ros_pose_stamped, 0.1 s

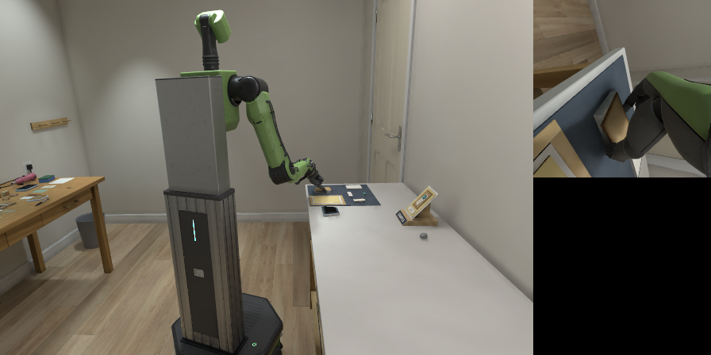R 492 -341 18, 33 -58 -74, 88 48 1, 37, tips 15 11 124, 15 82 125, 6 43 74, -10 40 66. Base. Camera -1149 -761 561, 88 40 -27, 40 -92 -4
pose: {position: {x: 0.4924, y: -0.3408, z: 0.0179}, orientation: {x: 0.476, y: 0.803, z: -0.180, w: 0.310}}
gripper: {position: 0.0366}
thumb: {thumb_x: 0.0147, thumb_y: 0.0110, thumb_z: 0.1242}
index: {index_x: 0.0149, index_y: 0.0818, index_z: 0.1249}
middle: {middle_x: 0.0059, middle_y: 0.0434, middle_z: 0.0740}
ring: {ring_x: -0.0100, ring_y: 0.0399, ring_z: 0.0660}
base: {forward: 0.0000, left: 0.0000, turn_left: 0.000}

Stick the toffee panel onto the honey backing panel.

pose: {position: {x: 0.4924, y: -0.3408, z: 0.0179}, orientation: {x: 0.475, y: 0.804, z: -0.180, w: 0.309}}
gripper: {position: 0.0215}
thumb: {thumb_x: 0.0147, thumb_y: 0.0140, thumb_z: 0.1242}
index: {index_x: 0.0149, index_y: 0.0783, index_z: 0.1255}
middle: {middle_x: 0.0059, middle_y: 0.0434, middle_z: 0.0710}
ring: {ring_x: -0.0099, ring_y: 0.0409, ring_z: 0.0640}
